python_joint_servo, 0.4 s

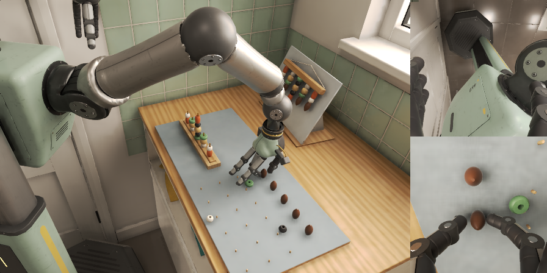R joints 21 128 -66 105 -44 25 -38, 196 -682 40, -2 2 -100, -57 82 3, 24, tips 0 -24 145, 23 100 131, 0 18 147, -23 100 131. L joints 162 -12 -95 82 -65 84 -127, 226 -170 410, -22 3 -98, -82 -55 16, 126, tips 0 76 145, 23 -74 147, 0 -74 147, -23 -74 147. Torso joints 684. Camera -516 -632 728, 77 15 -63, 20 -98 1
right.servo_j([0.358, 2.226, -1.157, 1.830, -0.765, 0.444, -0.661])
right.gripper.move(0.024)
right.move_thumb(0.000, -0.024, 0.145)
right.move_index(0.023, 0.100, 0.131)
right.move_middle(0.000, 0.018, 0.147)
right.move_ring(-0.023, 0.100, 0.131)
left.servo_j([2.822, -0.201, -1.658, 1.429, -1.137, 1.474, -2.209])
left.gripper.move(0.126)
left.move_thumb(0.000, 0.076, 0.145)
left.move_index(0.023, -0.074, 0.147)
left.move_middle(0.000, -0.074, 0.147)
left.move_ring(-0.023, -0.074, 0.147)
torso.move(0.684)

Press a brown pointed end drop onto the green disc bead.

right.servo_j([0.358, 2.220, -1.159, 1.830, -0.762, 0.437, -0.659])
right.gripper.move(0.002)
right.move_thumb(0.000, -0.016, 0.143)
right.move_index(0.023, 0.099, 0.132)
right.move_middle(0.000, 0.004, 0.143)
right.move_ring(-0.023, 0.099, 0.132)
